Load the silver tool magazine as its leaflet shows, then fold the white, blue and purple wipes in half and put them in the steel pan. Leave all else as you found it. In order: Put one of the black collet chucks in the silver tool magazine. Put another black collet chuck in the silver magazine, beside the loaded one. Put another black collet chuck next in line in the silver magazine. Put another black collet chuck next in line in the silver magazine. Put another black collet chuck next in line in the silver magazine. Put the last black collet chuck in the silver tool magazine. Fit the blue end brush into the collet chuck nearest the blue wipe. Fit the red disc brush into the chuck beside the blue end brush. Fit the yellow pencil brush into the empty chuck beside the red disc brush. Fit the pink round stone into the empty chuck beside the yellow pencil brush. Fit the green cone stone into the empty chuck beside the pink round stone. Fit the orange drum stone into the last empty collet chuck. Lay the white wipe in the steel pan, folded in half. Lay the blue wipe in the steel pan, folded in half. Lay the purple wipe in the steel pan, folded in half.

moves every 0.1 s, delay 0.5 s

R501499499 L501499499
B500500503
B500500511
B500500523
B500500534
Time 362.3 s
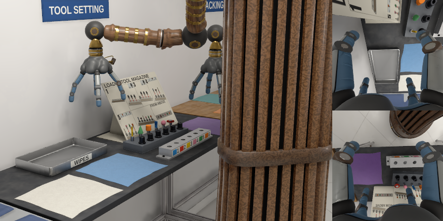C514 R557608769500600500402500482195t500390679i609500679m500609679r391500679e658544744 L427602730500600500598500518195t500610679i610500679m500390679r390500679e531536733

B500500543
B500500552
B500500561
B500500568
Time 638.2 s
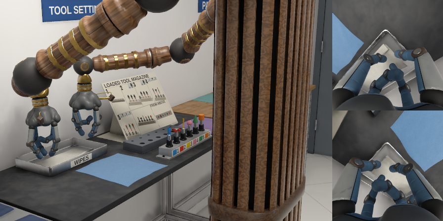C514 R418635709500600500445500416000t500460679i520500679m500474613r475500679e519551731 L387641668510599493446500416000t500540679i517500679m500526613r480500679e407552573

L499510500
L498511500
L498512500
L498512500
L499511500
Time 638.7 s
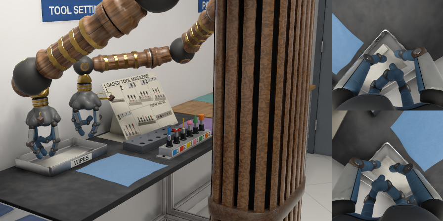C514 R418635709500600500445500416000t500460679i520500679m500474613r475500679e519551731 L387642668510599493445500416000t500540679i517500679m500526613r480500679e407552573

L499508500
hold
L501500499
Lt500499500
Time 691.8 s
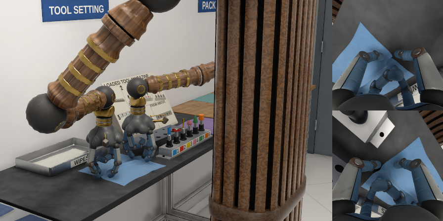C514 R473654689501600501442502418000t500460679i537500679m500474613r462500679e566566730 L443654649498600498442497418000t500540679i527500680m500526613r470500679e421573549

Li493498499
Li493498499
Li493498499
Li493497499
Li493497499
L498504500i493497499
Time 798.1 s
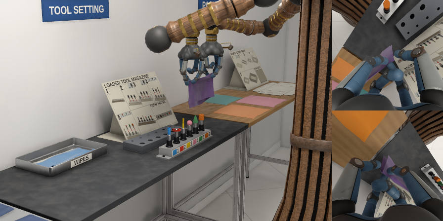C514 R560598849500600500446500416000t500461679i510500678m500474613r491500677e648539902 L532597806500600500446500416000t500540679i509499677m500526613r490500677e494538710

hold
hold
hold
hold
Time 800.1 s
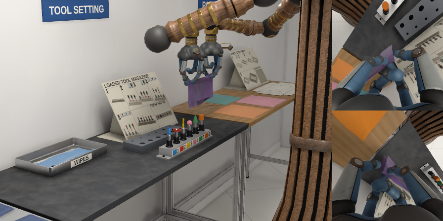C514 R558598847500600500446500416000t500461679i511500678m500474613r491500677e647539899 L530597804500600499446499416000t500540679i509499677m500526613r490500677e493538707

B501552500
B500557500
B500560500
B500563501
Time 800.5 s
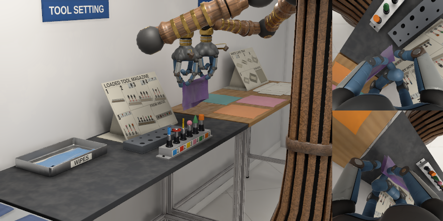C514 R549598832500600500446500416000t500461679i511500678m500474613r491500677e637539883 L521597789500600500446500416000t500540679i509499677m500526613r490500677e483538691

B500566501
B501568500
Lr509500495 B501570500
B500571500
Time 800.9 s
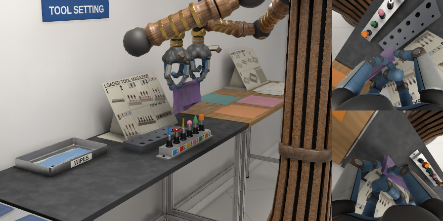C514 R539598816500600500446500416000t500461679i511500678m500474613r491500677e627539868 L511597773500600500446500416000t500540679i509499677m500526613r490500677e473538676

B500572500
B501572500
B501571500
B500570500
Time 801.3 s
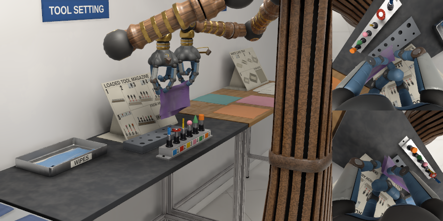C514 R523597791500600500446500416000t500461679i511500678m500474613r491500677e612539844 L495597748500600500446500416000t500540679i509499677m500526613r490500677e458538651

B500568501
B500566501
B500564500
B500561500
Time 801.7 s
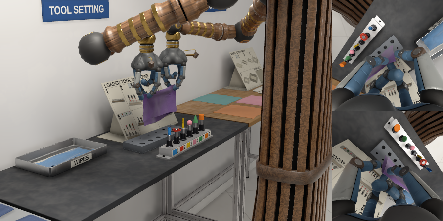C514 R506597764500600500446500416000t500461679i511500678m500474613r491500677e595539817 L478597721500600500446500416000t500540679i509499677m500526613r490500677e441538625

B501557500
B501553500
B500549500
B500544500
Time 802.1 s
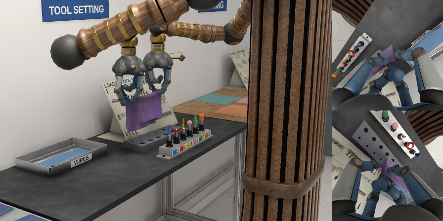C514 R490597738500600500446500416000t500461679i511500678m500474613r491500677e579539791 L462597695500600500446500416000t500540679i509499677m500526613r490500677e425538599

B500539500
B500534500
B500528500
B500522500
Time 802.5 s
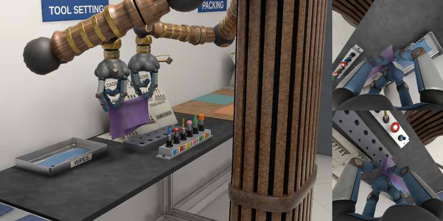C514 R476597716500600500446500416000t500461679i511500678m500474613r491500677e565539770 L448597673500600500446500416000t500540679i509500677m500526613r490500677e412538577

B500516500
B500510500
hold
hold
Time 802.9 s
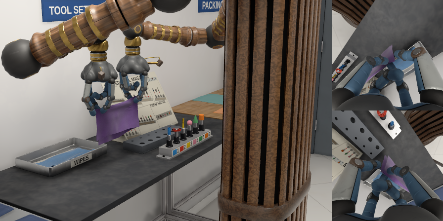C514 R467597701500600500446500416000t500461679i511500678m500474613r491500677e556539755 L439597658500600500446500416000t500540679i509500677m500526613r490500677e402538562

hold
hold
hold
hold
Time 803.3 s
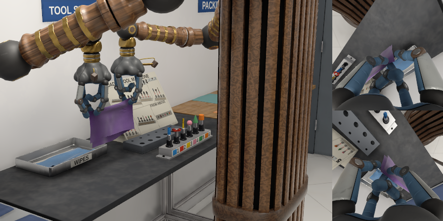C514 R463597695500600500446500416000t500461679i511500678m500474613r491500677e552539748 L435597652500600500446500416000t500540679i509500677m500526613r490500677e398538556

R496500499 L496500499
R492501501501500501500 L492501501501500501500
R488501503 L488501502
R486501503501500502500 L486502503501500502500
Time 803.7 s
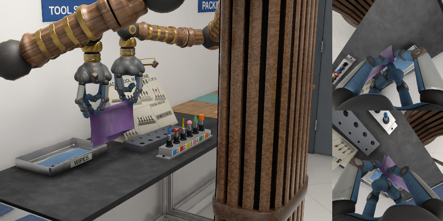C514 R463598696500600500446500416000t500461679i511500678m500474613r491500677e552539748 L436597653500600500446500416000t500540679i509500677m500526613r490500677e398538556

R484502504501500502500 L484502504501500502500
R482502504502500502500 L482502504502500502500
R480503505502500503500 L480502505502500503500
R478503505502500503500 L478503505502500503500
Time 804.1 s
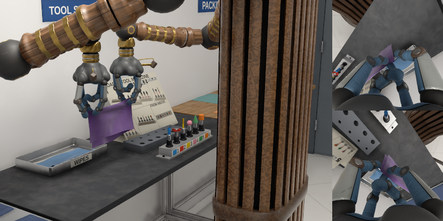C514 R461598696499600501446500416000t500461679i511500678m500474613r491500677e550539748 L433598653499600500446500416000t500540679i509500677m500526613r490500677e398538555

R477503506502500503500 L477503506502500503500
R475503507502500503500 L475504506502500503500e497494499
R473504507502500504500 L474504506502500503500
R473504507502500504500 L473503507502500503500
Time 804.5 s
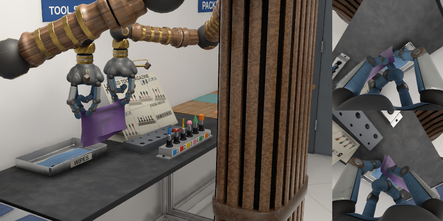C514 R454599698497600502446500416000t500461679i511500678m500474613r491500677e546539748 L426599655497600502446500416000t500540679i509500677m500526613r490500677e398537555

R473504507502500504500e482496496 L472503507503500504500
R472504507502500504500 L472504507503500504500
R472504508502500504500 L472504507502500503500
R471504508502500504500 L472504508502500504500
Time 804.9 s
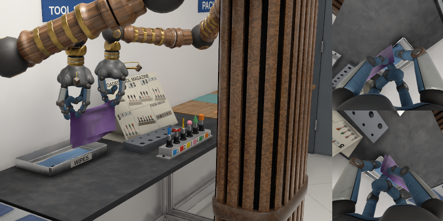C514 R442601702493600505446500416000t500461679i510500678m500474613r491500677e538539746 L414601659493600504446500416000t500540679i509500677m500526613r490500677e397535554

R472504509503501504500 L472504510503500504500
R473505510503501504500 L473505510503500504500e499497506
R474506512502500504500 L474506511503500504500e499496509
R476507513502500504500 L476507512502500504500
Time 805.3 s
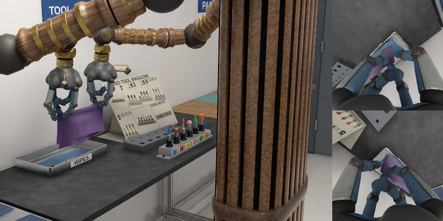C514 R430603706489599507446500416000t500461679i510500678m500474613r491500677e533537745 L403603663489599507446500416000t500540679i509500677m500526613r490500677e396534554

R478507513502500504500 L478507513502500503500
R479507513502500504500e488498495 L480507513502500503500
R480508512502500504500 L481507512503500503500
R483510511502500503500 L483509511503500503500
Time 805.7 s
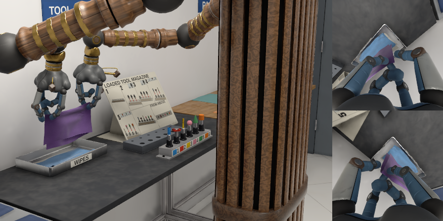C514 R417606711485598510445500416000t500461679i510500678m500474613r491500677e525537743 L390605667484598510446500416000t500540679i509500677m500526613r490500677e396533556

R488513508502500503500 L487512508502500503500
R491515505502500503500 L491515505502500503500
R496516502502500503500 L496516503502500503500
R499515500 L498514501
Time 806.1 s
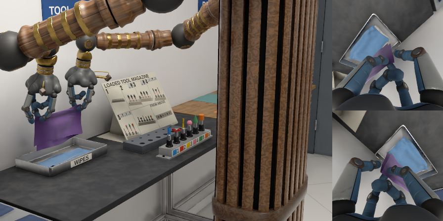C514 R405610718480597513445500416000t500461679i510500678m500474613r491500677e519537740 L378609675480597513445500416000t500540679i509500677m500526613r490500677e397532562

R501513499501500502500 L500512500501500502500
R501510499501500502500 L501510499
L501505499
R501500499
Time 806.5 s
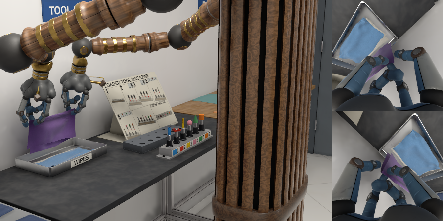C514 R400615721477596515445500416000t500461679i510500677m500474613r491500677e517538738 L372614678477596515445500416000t500540679i509500677m500526613r490500677e398534564

hold
hold
hold
hold
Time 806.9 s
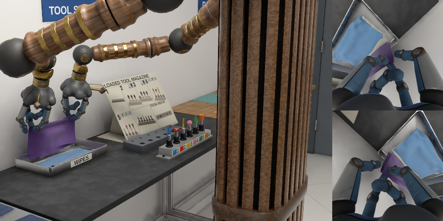C514 R399622722474595517445500416000t500461679i510500677m500474613r491500677e518542737 L372620679474595516445500416000t500540679i509500677m500526613r490500677e399538564

hold
hold
hold
hold
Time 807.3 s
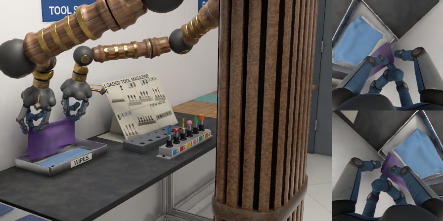C514 R399622722474595517445500416000t500461679i510500677m500474613r491500677e518542737 L372620679474595516445500416000t500540679i509500677m500526613r490500677e399538564

hold
hold
hold
hold
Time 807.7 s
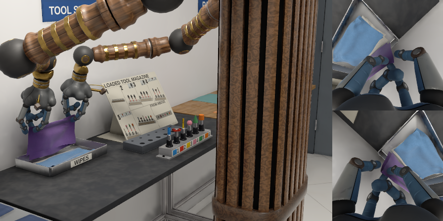C514 R399622722474595517445500416000t500461679i510500677m500474613r491500677e518542737 L372620679474595516445500416000t500540679i509500677m500526613r490499677e399538564

hold
hold
hold
hold
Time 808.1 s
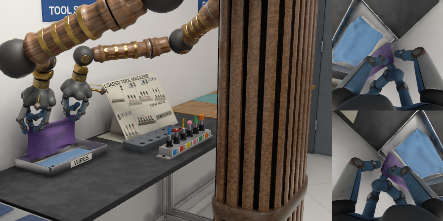C514 R399622722474595517445500416000t500461679i510500677m500474613r491500677e518542737 L372620679474595516445500416000t500540679i509500677m500526613r490499677e399538564

hold
hold
hold
hold
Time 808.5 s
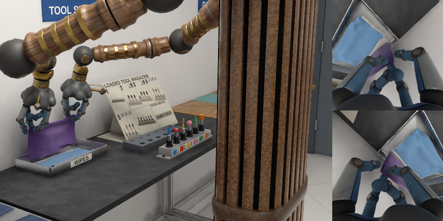C514 R399622722474595517445500416000t500461679i510500677m500474613r491500677e518542737 L372620679474595516445500416000t500540679i509500677m500526613r490499677e399538564

hold
hold
hold
hold
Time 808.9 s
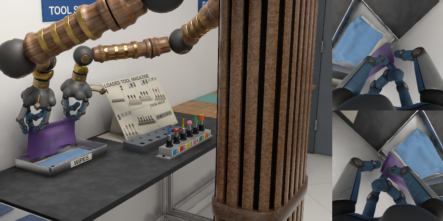C514 R399622722474595517445500416000t500461679i510500677m500474613r491500677e518542737 L372620679474595516445500416000t500540679i509500677m500526613r490499677e399538564

hold
hold
hold
hold
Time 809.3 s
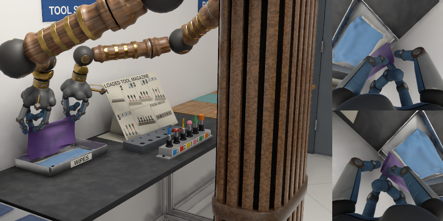C514 R399622722474595517445500416000t500461679i510500677m500474613r491500677e518542737 L372620679474595516445500416000t500540679i509500677m500526613r490500677e399538564

hold
hold
hold
hold
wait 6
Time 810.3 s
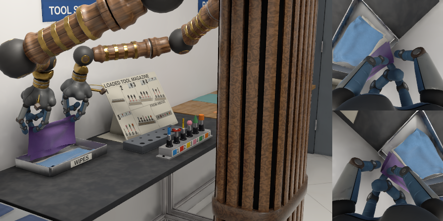C514 R399622722474595517445500416000t500461679i510500677m500474613r491500677e518542737 L372620679474595516446500416000t500540679i509500677m500526613r490500677e399538564

hold
hold
hold
hold
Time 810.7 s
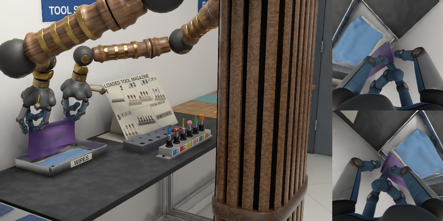C514 R399622722474595517445500416000t500461679i510500677m500474613r491500677e518542737 L372620679474595516445500416000t500540679i509500677m500526613r490500677e399538564

hold
hold
hold
hold
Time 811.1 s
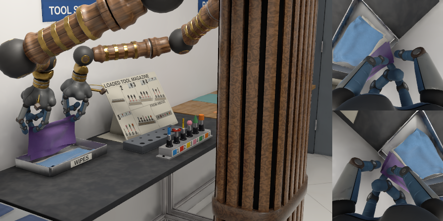C514 R399622722474595517445500416000t500461679i510500677m500474613r491500677e518542737 L372620679474595516445500416000t500540679i509500677m500526613r490500677e399538564

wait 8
R501500499 L501500499
R501502499 L501502499e500499503
R501504499 L502504498e500500503
R502506498 L502506498e502503503
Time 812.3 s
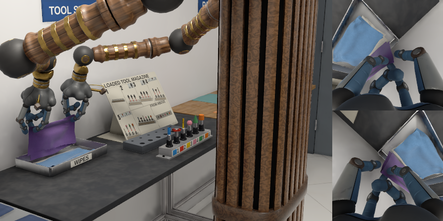C514 R399622722474595517445500416000t500461679i510500677m500474613r491500677e518542737 L372620679474595516445500416000t500540679i509500677m500526613r490500677e399538564

R503508498 L503508498e503505503
R504510498 L504510497e503505502
R505511497 L505511497
R506511496499500498500 L506511496499500499500
R508510495498500496500e494500496 L508512495498500497500
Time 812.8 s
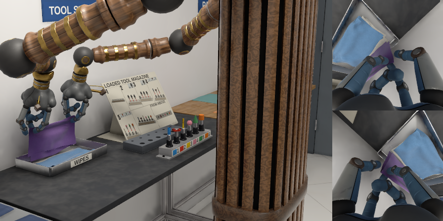C514 R399623722474595517445500416000t500461679i510500677m500474613r491500677e519543736 L372622679474595516445500416000t500540679i509500677m500526613r490500677e400538564

R508510494497500495500e493499496 L508511494497500495500
R509509494497500495500 L509510493497500494500
R510509493497500495500 L509510493497500495500
R510508493497500495500 L510509494497500495500
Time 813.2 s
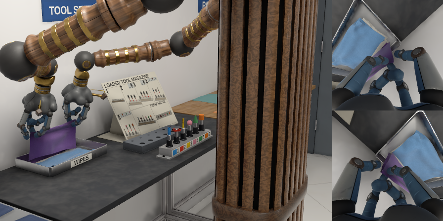C514 R401628721475595517445500416000t500461679i510500677m500474613r491500677e519546735 L373627678475595516446500416000t500540679i509500677m500526613r490500677e401540564

R510507493497500495500 L510508494497500495500
R509506494497500495500 L510507494497500495500
R509505495497500496500 L509506494497500496500
R508504495497500496500 L508504495498500497500
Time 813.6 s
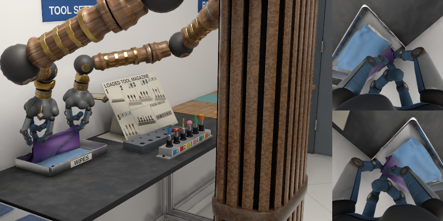C514 R405633718481597512445500416000t500461679i510500677m500474613r491500677e518546734 L377632675482598512446500416000t500540679i509500677m500526613r490500677e402542565

R506503495498500497500 L506503495498500497500
R505502496499500498500 L505502496
L503501498499500499500
hold
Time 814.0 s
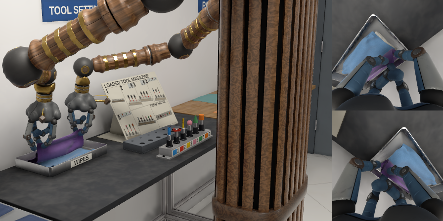C514 R408636716488599508445500416000t500461679i510500677m500474613r491500677e518547733 L381636673488599508446500416000t500540679i509500677m500526613r490500677e403544566

hold
hold
hold
hold
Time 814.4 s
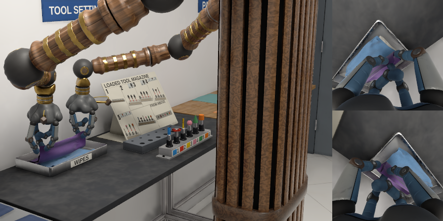C514 R411638714492600505445500416000t500461679i510500677m500474613r491500677e517548733 L383638671492600505446500416000t500540679i509500677m500526613r490500677e403545566

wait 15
R502501498500500499500 L503500498500500499500
R504502497499500498500 L504502497499500498500
R506503496498500498500 L506504495499500498500
R507505496498500497500 L507505495498500497500
R508506495498500496500 L508506494498500496500
R508506494498500496500 L509507494498500496500
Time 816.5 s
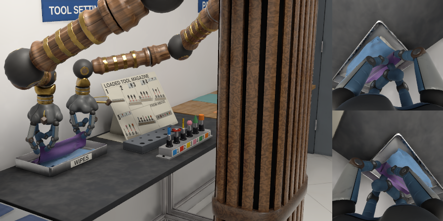C514 R411638714492600505445500416000t500461679i510500677m500474613r491500677e517548733 L383638671492600504446500416000t500540679i509500677m500526613r490500677e403545567

R509507494498500496500 L509508493497500496500
R510507494498500496500 L509507494497500496500e502500508
R509507494497500496500 L509507495498500497500
R508507494497500496500e493500496 L508507495498500497500
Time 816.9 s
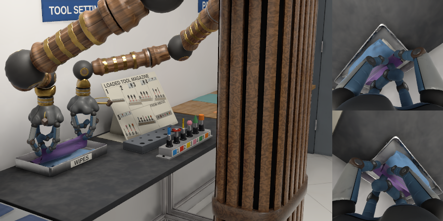C514 R414640713497600502445500416000t500461679i510500677m500474613r491500677e517549732 L386640670497600502446500416000t500540679i509500677m500526613r490500677e404546567

R507507495498500497500 L507508495498500496500
R506507497499500497500 L505507496498500496500
R504506497499500497500 L505506497498500497500
R503504497499500498500 L504505498
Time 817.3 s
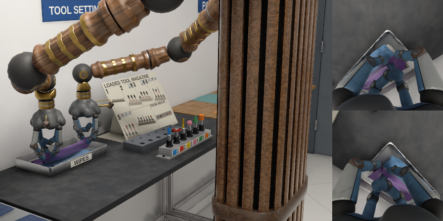C514 R418644710503600499445500416000t500461679i510500677m500474613r491500677e516551730 L390644667502600498446500416000t500540679i509500677m500526613r490500677e405547568

hold
L501500498
hold
hold
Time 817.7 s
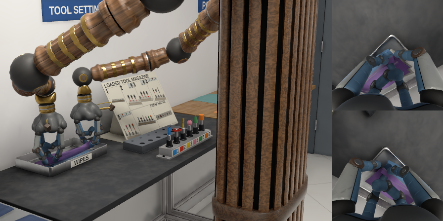C514 R420648708507600495445500416000t500461679i510500677m500474613r491500677e515551729 L392647665508600495446500416000t500540679i509500677m500526613r490500677e407549570

hold
hold
hold
hold
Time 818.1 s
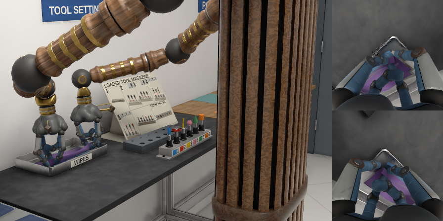C514 R421648708509599495445500416000t500461679i510500677m500474613r491500677e515552729 L393648665508599495446500416000t500540679i509500677m500526613r490500677e407549570

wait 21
Li507500501r498500502
hold
Lr498500501
Li508500501
Li507500501
hold
hold
